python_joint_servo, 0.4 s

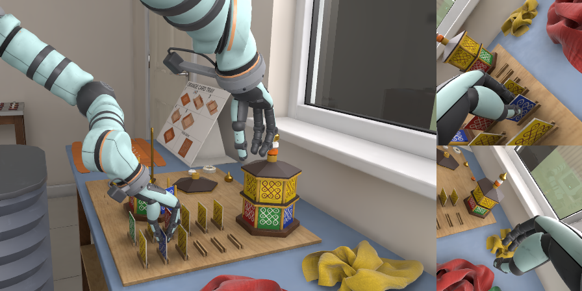R joints 67 94 -67 124 89 -49 42, 453 -291 270, 0 0 -100, 90 43 0, 23, tips 13 21 105, 18 57 105, 3 57 105. L joints 62 5 -86 89 53 -109 136, 374 -111 56, 0 0 -100, -100 1 0, 0, tips 13 -33 105, 18 -44 106, 3 -44 106. Torso joints 275. Base. Camera 172 -770 415, 41 88 -25, 91 -42 3
right.servo_j([1.161, 1.649, -1.178, 2.157, 1.559, -0.861, 0.733])
right.gripper.move(0.023)
right.move_thumb(0.013, 0.021, 0.105)
right.move_index(0.018, 0.057, 0.105)
right.move_middle(0.003, 0.057, 0.105)
left.servo_j([1.086, 0.079, -1.493, 1.561, 0.926, -1.910, 2.377])
left.gripper.move(0.000)
left.move_thumb(0.013, -0.033, 0.105)
left.move_index(0.018, -0.044, 0.106)
left.move_middle(0.003, -0.044, 0.106)
torso.move(0.275)
base.move(0.000, 0.000, 0.000)

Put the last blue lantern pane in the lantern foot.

right.servo_j([1.162, 1.650, -1.177, 2.158, 1.560, -0.861, 0.733])
right.move_thumb(0.013, 0.021, 0.104)
right.move_index(0.018, 0.058, 0.105)
right.move_middle(0.003, 0.058, 0.105)
left.servo_j([1.113, 0.099, -1.455, 1.630, 0.999, -1.995, 2.409])
left.move_thumb(0.014, -0.046, 0.101)
left.move_index(0.017, -0.035, 0.103)
left.move_middle(0.003, -0.039, 0.103)
